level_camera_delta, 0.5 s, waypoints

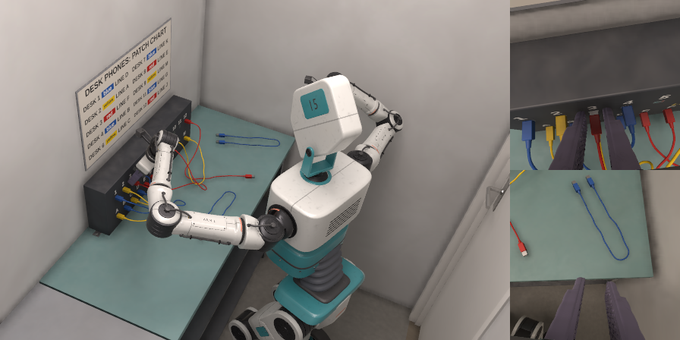R 328 1258 1733, -34 91 22, 53 0 85, 28. L -272 1309 1378, -45 87 20, 38 -2 92, 23. Camera 1472, 8 66 75, 99 -12 0

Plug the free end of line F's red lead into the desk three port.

R500500500 L509507496503498511499
